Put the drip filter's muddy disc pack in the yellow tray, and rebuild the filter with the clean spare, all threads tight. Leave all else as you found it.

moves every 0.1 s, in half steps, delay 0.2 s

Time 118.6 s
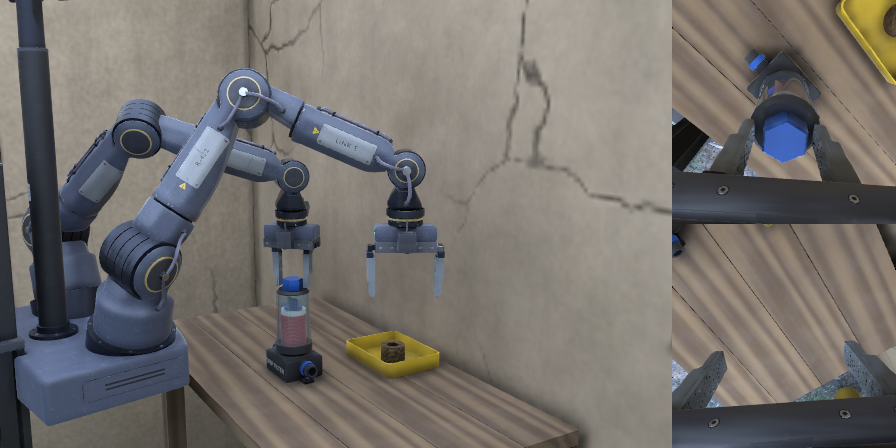C510 R530590574500600500600500500110e457500578 L475598621500600500595500467053e402514604

hold
hold
L498498500500454500500
L498498500500406500500
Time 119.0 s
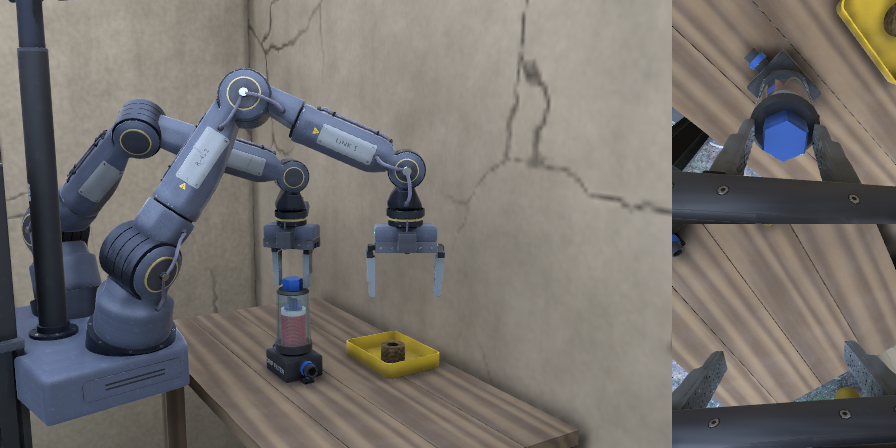C510 R530590573500600500600500500110e458500578 L475598621500600500595500468053e402514604

L496500500500384500500
L496500500500382500500
L496498500500384500500
L498498502500382500500
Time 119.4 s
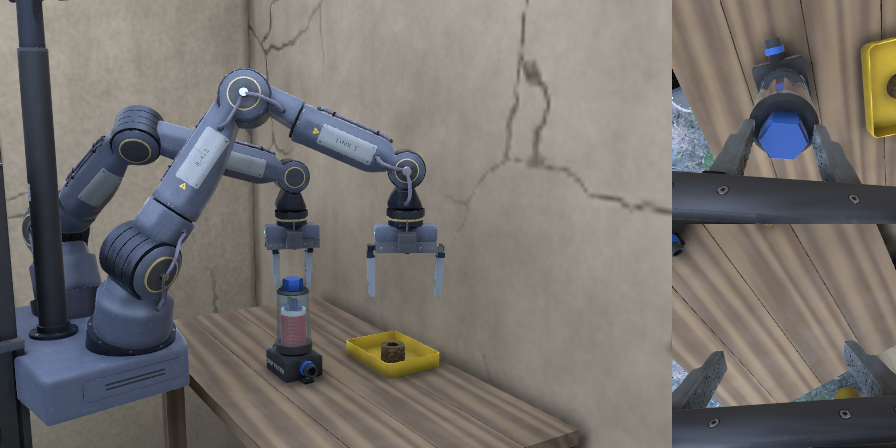C510 R530590573500600500600500500110e458500578 L475598621500600500596500529053e402517600

L498498502500384500500e506520483
L498500500500384500500e505510494
L496500500500384500500e502502502
L496498500500382500500e502502500
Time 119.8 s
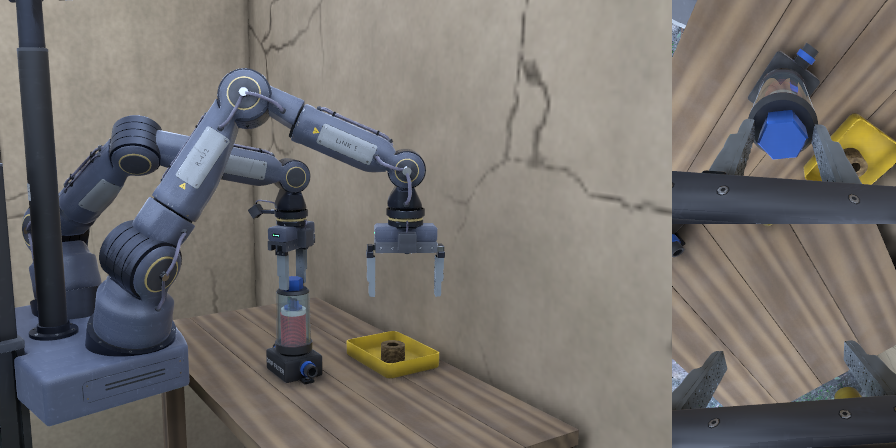C510 R530590573500600500600500500110e458500578 L475598621500600500542500591053e403521594

L496496502500384500500e502500502
L498498500500382500500e502502500
L498500500500384500500e502502502
L498500500500382500500e502500504
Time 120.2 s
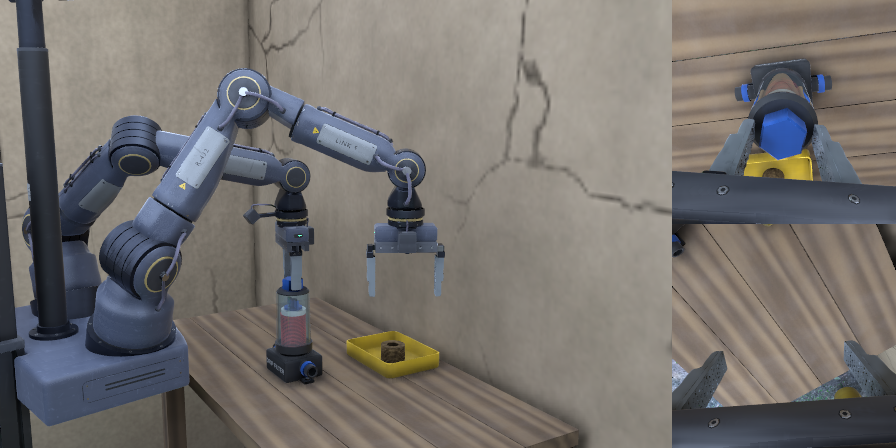C510 R530590573500600500600500500110e457500578 L475598621500600500461500592053e403522594

L496498500500384500500e502502500
L496498502500384500500e502502498
L498498500500382500500e502504498
L498498500500384498500e502500502
